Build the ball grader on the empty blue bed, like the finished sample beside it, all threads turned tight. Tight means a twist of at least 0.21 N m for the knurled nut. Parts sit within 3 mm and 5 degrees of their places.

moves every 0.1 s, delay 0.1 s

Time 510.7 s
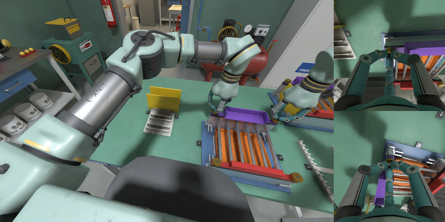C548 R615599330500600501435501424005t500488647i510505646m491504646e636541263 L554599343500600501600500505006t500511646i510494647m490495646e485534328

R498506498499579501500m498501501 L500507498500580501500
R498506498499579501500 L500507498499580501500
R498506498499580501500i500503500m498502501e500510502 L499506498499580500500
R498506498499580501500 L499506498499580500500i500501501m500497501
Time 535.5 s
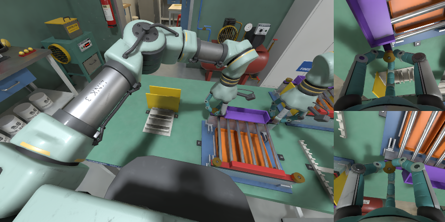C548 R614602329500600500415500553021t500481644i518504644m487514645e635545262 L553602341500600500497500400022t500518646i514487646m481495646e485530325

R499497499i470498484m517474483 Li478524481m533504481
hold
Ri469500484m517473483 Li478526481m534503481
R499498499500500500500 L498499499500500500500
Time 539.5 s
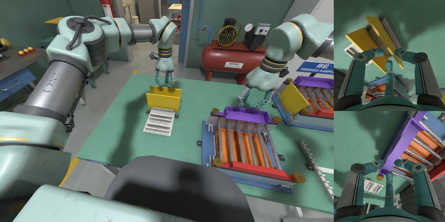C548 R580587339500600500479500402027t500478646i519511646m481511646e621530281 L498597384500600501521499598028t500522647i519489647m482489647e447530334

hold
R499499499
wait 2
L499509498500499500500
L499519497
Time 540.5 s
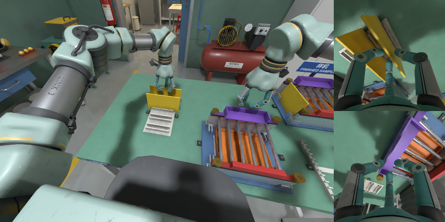C548 R580588339500600500479500402027t500478646i519511646m481511646e621530281 L498606383500600500520500598028t500522647i519489647m482489647e446535335

L499502498
Lt500495500i496502500m504503500
Li495503500
Lt500495500m505503500
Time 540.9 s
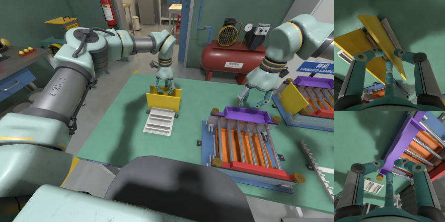C548 R580588339500600500479500402027t500478646i519511646m481511646e621530282 L498607383500600500520500598021t500518647i517490647m484491647e446536336

Lt500495500i495503500m505503500
Lt500495500i495503500m505503500
Lt500495500i495503500m505503500
Lt500495500i495503500m505503500
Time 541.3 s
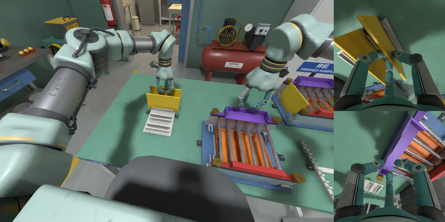C548 R580588339500600500479500402027t500478646i519511646m481511646e621530281 L498607383500600500520500598010t500513647i511493647m489493647e446536335

Lt500500499i494503499m501501499
Li494504499
L499499499t500497499i498502499m503502499
Lt500487495i489508492m513508493
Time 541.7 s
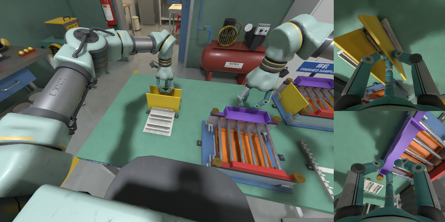C548 R580588339500600500479500402027t500478646i519511646m481511646e621530281 L498607383500600500520500598007t500515647i507495647m490494647e446536335

Lt500479489i479513483m523514484
Lt500474484i473517476m527517477
Lm525516478
Lt500476485i475517478m525516479
Li475516478m525516478
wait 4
L499497498
hold
hold
L499483498
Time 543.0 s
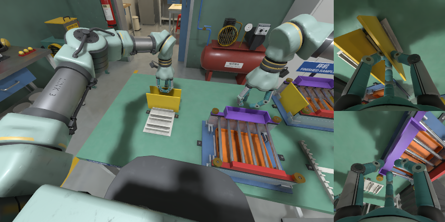C548 R580588339500600500479500402027t500478646i519511646m481511646e621530281 L498607383500600500520500598001t500511647i505495646m495495645e446536335

R497498499 L498468497500501500500
R487495502 L493449492500505500500
R473491507 L487435487500509500500
R454487514 L479426480500515500500
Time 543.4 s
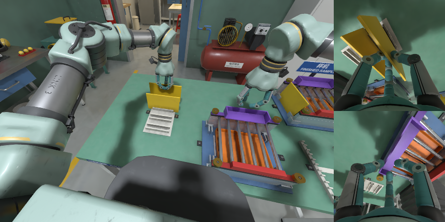C548 R578587340500600500479500402027t500478646i519511646m481511646e619529283 L496597382500600500523500597001t500511647i505495646m495495645e444527333

R438485519 L471426474499520500500
R427487523 L459443464499529500500
R421490524 L449465455499536500500
R419495525 L442491448500542500500
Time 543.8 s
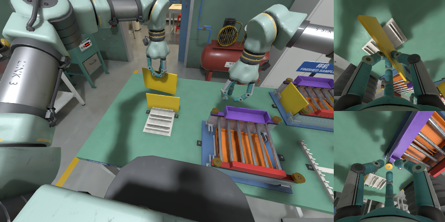C548 R561583345500600500479500402027t500478646i519511646m481511646e608527293 L489577375500600500542500591001t500511647i505495646m495495645e435516329

R419499525 L439510445500545500500
R420505525 L439523444500546500500
R421509525 L440529444499545500500
R422515524 L442531444499545500500
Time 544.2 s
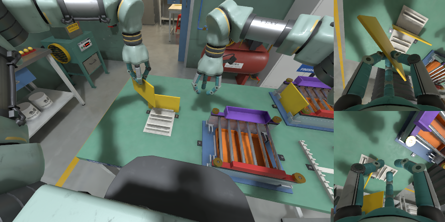C548 R532583356500600500479500402027t500478646i519511646m481511646e580527308 L467579356500600501584500554001t500511647i505495646m495495645e404515317

R424519524 L443531444499544500500
R428523522501500500500 L444530446500544500500
R434525520 L448529449500541500500
R449525515 L459525460500533500500
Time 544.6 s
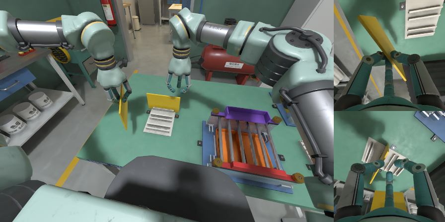C548 R507590364500600499479499402027t500478646i519511646m481511646e553533314 L448590338501600500600499507001t500511647i505495646m495495645e383524304

R466522510 L473521471499523501500
R484514505 L486513484499513501500
hold
R500501499
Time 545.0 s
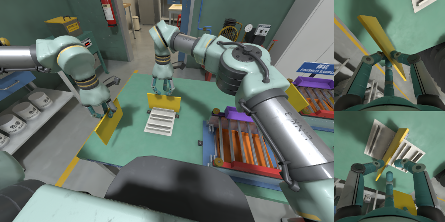C548 R496597368501600500479500402027t500478646i519511646m481511646e541538314 L439597330500600500598500481001t500511647i505495646m495495645e377529298

hold
hold
hold
hold
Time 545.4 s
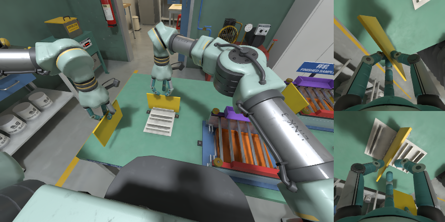C548 R495598368500600500479500402027t500478646i519511646m481511646e540538314 L438597329500600500598500480001t500511647i505495646m495495645e376529298

hold
R504498498 L503498499
R504498497
hold
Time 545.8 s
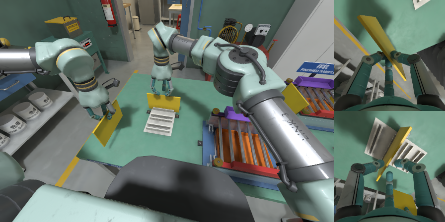C548 R495597368500600500479500402027t500478646i519511646m481511646e541538314 L438597329500600500598500480001t500511647i505495646m495495645e376529298

hold
L501497499
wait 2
R500509497500499500500
R500519496500499501500
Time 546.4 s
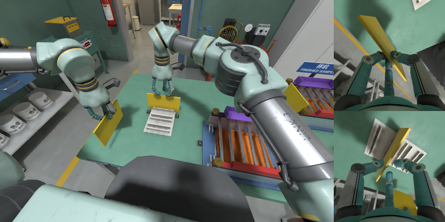C548 R495597368500600500479500402027t500478646i519511646m481511646e542538314 L438597330500600499598500480001t500511647i505495646m495495645e377529298

R500526496
R501525497500499501500
R501517498
hold
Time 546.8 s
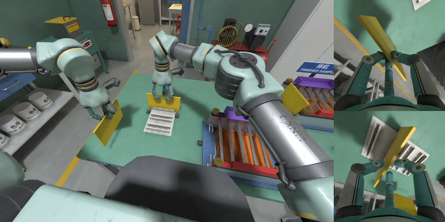C548 R495605368499600500480500402027t500478646i519511646m481511646e543544315 L438597330500600499598500480001t500511647i505495646m495495645e377529298

hold
Rt500503500i497499500m503498500
Rt500504500i496498500m504497500
Rt500504500
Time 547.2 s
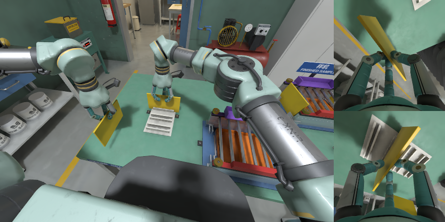C548 R495607368499600500480500402026t500479646i519510646m482511647e543544315 L438597330500600500598500480001t500511647i505495646m495495645e377529298

Rt500504500i496498500m504497500
Rt500504500i496498500m504498500
Rt500504500i496498500m504498500
Rt500504500i496498500m505498500
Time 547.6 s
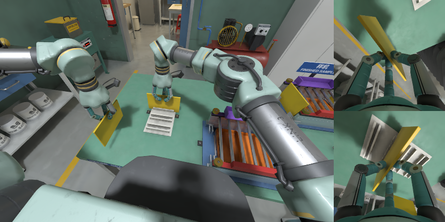C548 R495607368499600500481500402015t500484646i514508646m487507647e543544315 L438597330500600500598500480001t500511647i505495646m495495645e377529298

Rt500504500i496498500m505498500
Rt500499500i496497500m502498500
Ri496497500m499499500
Ri495497499m499500499
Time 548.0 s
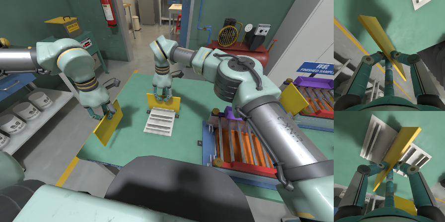C548 R495607368499600500481500402008t500486647i510506647m490506647e543544315 L438597330500600500598500480001t500511647i505495646m495495645e377529298

Ri495497500
Rt500505498i494496497m507496497
Rt500514494i485490489m517490490
Rt500522488i477485479m526485481
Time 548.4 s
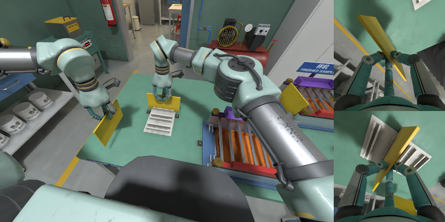C548 R495607368499600500481500402006t500485647i506504647m491506646e543544315 L438597330500600500598500480001t500511647i505495646m495495645e377529298

Rt500523486i475485477m526485479
Ri474484477
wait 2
R502484498
R505470496500502500500
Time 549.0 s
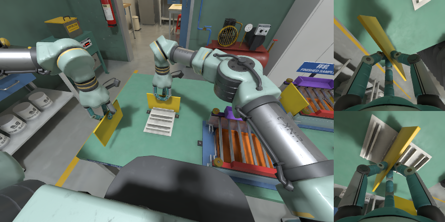C548 R495607367499600500481500402001t500488646i504504646m494504645e543544315 L438597329500600499598500480001t500511647i505495646m495495645e376529298

R519456488500507500500
R536451477500514500500 L503496498
R554453468500521500500 L513491497
R566457462500525500500 L527483495501500500500
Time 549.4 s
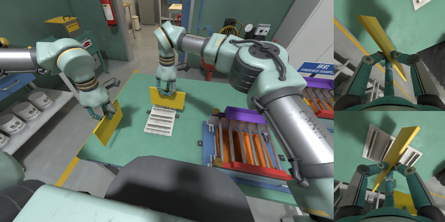C548 R502594364500600500471500404001t500488646i504504646m494504645e550536314 L439597329500600499598500480001t500511647i505495646m495495645e377529298

R571462458500527500500e582480483 L546473493
R573464457499528500500 L561466491
R573466457499528500500 L571463489e558464537
R573466457499529500500 L577464488e566463537
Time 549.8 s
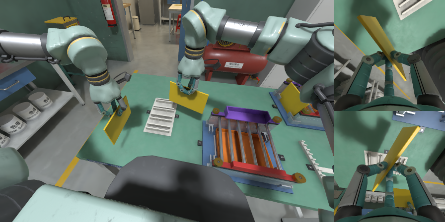C548 R524582351500600500444500417001t500488646i504504646m494504645e578528309 L453589328500600500598500480001t500511647i505495646m495495645e385522305

R573468457499529500500 L579466487e571466534
R573469456499529500500 L581468486e575471530
R574473456499529500500 L582471486e579475525
R574476456500529500500 L583474486e581479520
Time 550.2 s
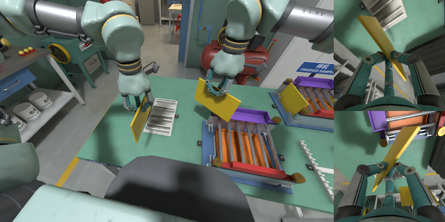C548 R551571335499600500418500443001t500488646i504504646m494504645e606522292 L483577324500600500598500480001t500511647i505495646m495495645e413508318

R576483456500530499500 L584478487e584483515
R576489455499530499500 L584482487e585487510
R576494455499530500500 L585486487
R576497455499530500500 L585490487
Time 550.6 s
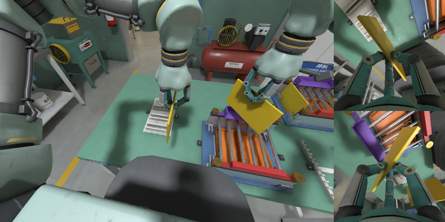C548 R576567321500600500403500474001t500488646i504504646m494504645e625523272 L511571320499600500598501480001t500511647i505495646m495495645e441503322

R575499455500530500500 L585494486
R573503457500530499500 L582499487
R563516462499526499500 L572509488
R550530469499521499500 L558521491
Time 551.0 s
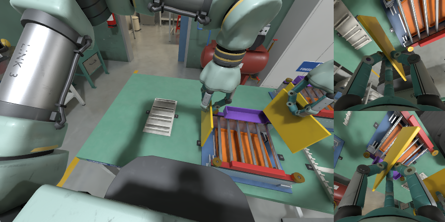C548 R601569307499600501400499508001t500488646i504504646m494504645e637529250 L538571316499600500598501480001t500511647i505495646m495495645e468504320

R531541480499513499500 L536534495
R515545490 L517541498
R504546497 L504544500
R499544499 L499543499
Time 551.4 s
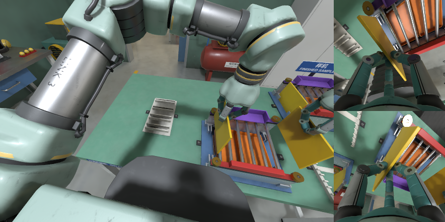C548 R609584303500600500402500520001t500488646i504504646m494504645e641538242 L548584315500600500598500480001t500511647i505495646m495495645e478512322

R498540499 L498539499
R499533498 L499533498
R499521498 L498521498500500500500
L498510498
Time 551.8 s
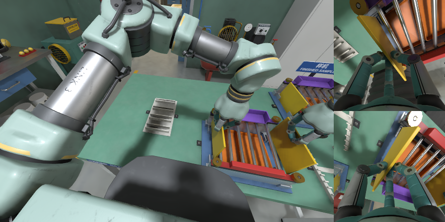C548 R609596302500600499402500520001t500488646i504504646m494504645e642543241 L548596315500600500598500480001t500511647i505495646m495495645e480518324

R498501499
hold
hold
hold
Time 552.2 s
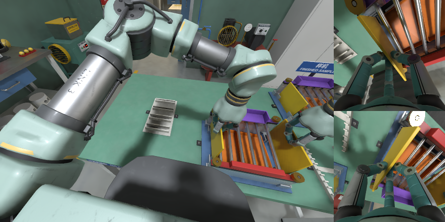C548 R609598302500600500402500520001t500488646i504504646m494504645e642544241 L548598315500600500598500480001t500511647i505495646m495495645e480520324

hold
hold
R497497500 L497498499
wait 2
R497498500
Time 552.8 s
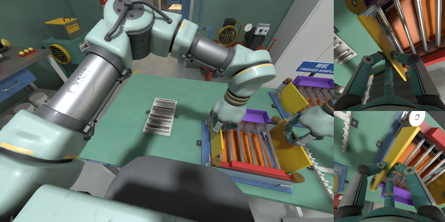C548 R609598303500600500402500520001t500488646i504504646m494504645e642544241 L547598315500600500598500480001t500511647i505495646m495495645e480520325

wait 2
R499497499
hold
R498497500500500499500 L497497499501500498500
R497498500501500498500 L497498499501500496500
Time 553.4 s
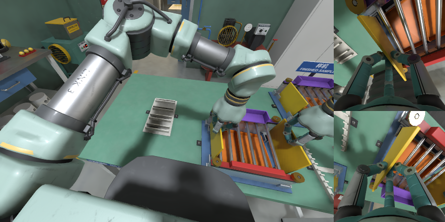C548 R608598303500600500402500519001t500488646i504504646m494504645e642544241 L547598315500600500598500480001t500511647i505495646m495495645e480520325

R496500500 L497500499
R497503499 L498503500
R498504499 L498504499
R499505499 L499505499
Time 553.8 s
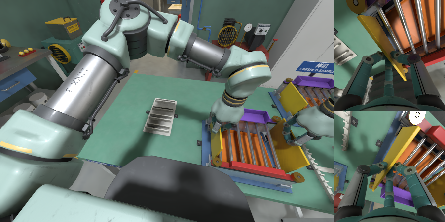C548 R608599303502600500402502519001t500488646i504504646m494504645e642545242 L547599315503600501598497480001t500511647i505495646m495495645e478521326

R499505499 L499504498
R498505499 L499504499
R498505499 L498504499
R498504499 L498505499
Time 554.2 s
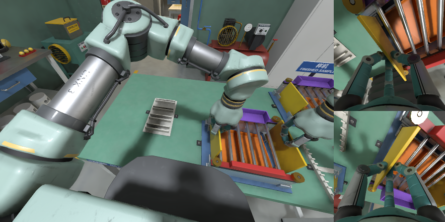C548 R608601303502600500402502520001t500488646i504504646m494504645e642546242 L547601315503600501598497480001t500511647i505495646m495495645e478522326

R499504499 L499505499
R499504499 L499505499
R499505499 L499504499
R499505499 L499504499
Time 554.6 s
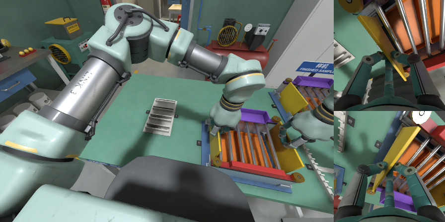C548 R608604303502600500402502519001t500488646i504504646m494504645e642546242 L547603315503600501598497480001t500511647i505495646m495495645e479524327

R499505499 L498504499
R499504499 L498504499
L498504499
L499504499
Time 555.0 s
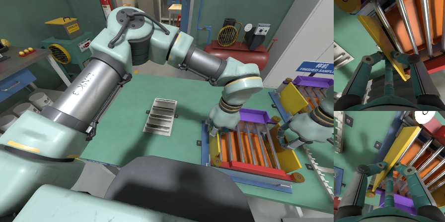C548 R608606303502600500402502519001t500488646i504504646m494504645e642547242 L547605315503600501598497480001t500511647i505495646m495495645e479525327

hold
R498498499
hold
hold
R499499499t500515492i483489487m517490488 L498500499t500484491i483511487m517511487
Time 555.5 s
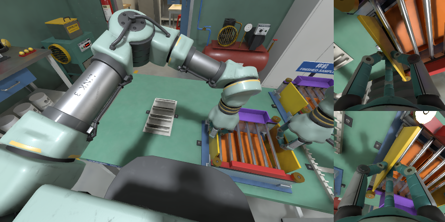C548 R608606303502600500402502520001t500488646i504504646m494504645e642547242 L547606315503600501598497480001t500511647i505495646m495495645e479526327

Rt500504499i496497498m504497498 Lt500496498i496503497m504503497
Rt500499500i501500500m499500500 Lt500501500i501500500m499500500
Rt500498500i502501500m498501500 Lt500502500i502499500m498499500
Rt500497499i503501499m497501499 Lt500503500i503499500m497499500
Rt500495500i505503500m494503500 Lt500505500i506497500m495498500
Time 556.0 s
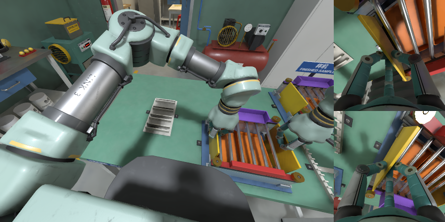C548 R608606303502600501402502519005t500485647i506505646m493505646e642547242 L547606315503600501598497480005t500514647i507494646m493494646e479526327

Rt500492500i511506500m492504501 Lt500508499i510496500m491496500
Rt500495500i509505500 L499498499t500505500m492497501
Rt500500501i506503500m495503501 Lt500502500
Rt500502500
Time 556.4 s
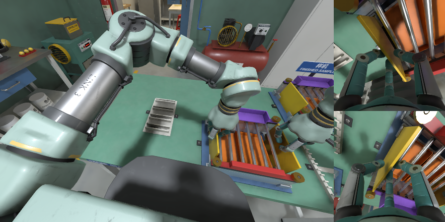C548 R608607303502600500402502519023t500478646i516510646m485509646e642547242 L547607315503600501598497480022t500521647i516490646m485491646e479526327

R499494499i501500501 L499494499t500499500i501500501
R499482499 L499482499
R504470498e499488499 L493470500
R520467495e501487488 L477466503
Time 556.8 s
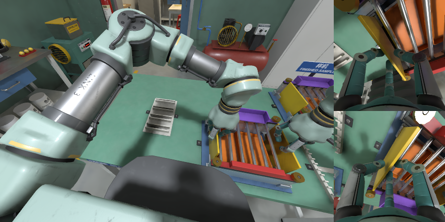C548 R608604303502600500402502519024t500480646i517510647m483510646e642546242 L547604315503600501598497480024t500520647i518490647m483490646e478523327

R539476491 L459474507
R555498488 L442495511
R559517487 L438513511
R549527489 L449524509
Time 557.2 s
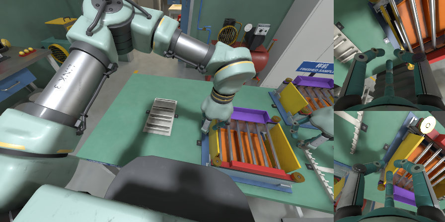C548 R621598301501600501402501519024t500480646i517510647m483510646e644546233 L534597318504600501598497480024t500520647i518490647m483490646e463519330

R533526492 L466524506
R516516495 L482516502
R506507497
hold
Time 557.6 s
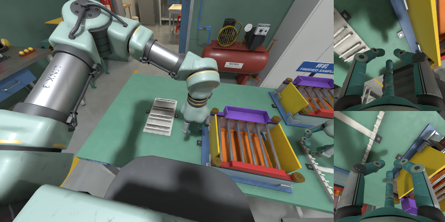C548 R632606298501600500402501519024t500480646i517510647m483510646e644548228 L523605320503600501598497480024t500520647i518490647m483490646e455522332

hold
hold
hold
hold
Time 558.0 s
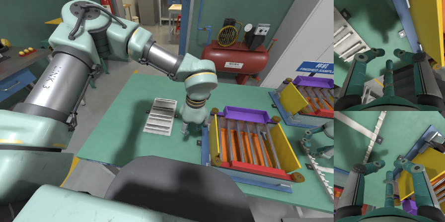C548 R633606298502600500402502519024t500480646i517510647m483510646e644548228 L523605320503600501598497480024t500520647i518490647m483490646e455522332

hold
hold
hold
hold
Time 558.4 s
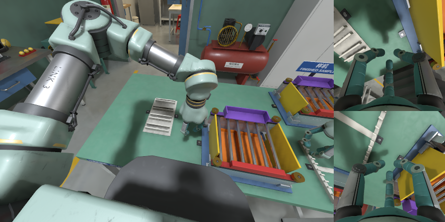C548 R633606298502600500402502519024t500480646i517510647m483510646e644548228 L523605320503600501598497480024t500520647i518490647m483490646e455522332

hold
hold
hold
hold
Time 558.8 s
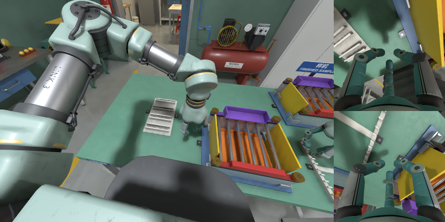C548 R633606298502600500402502519024t500480646i517510647m483510646e644548228 L523605320503600501598497480024t500520647i518490647m483490646e455522332

hold
hold
hold
hold
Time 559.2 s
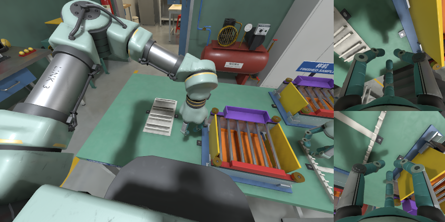C548 R633606298502600500402502519024t500480646i517510647m483510646e644548228 L523605320503600501598497480024t500520647i518490647m483490646e455522332

hold
hold
hold
hold
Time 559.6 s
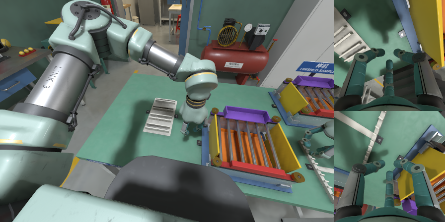C548 R633606298502600500402502519024t500480646i517510647m483510646e644548228 L523605320503600501598497480024t500520647i518490647m483490646e455522332

hold
hold
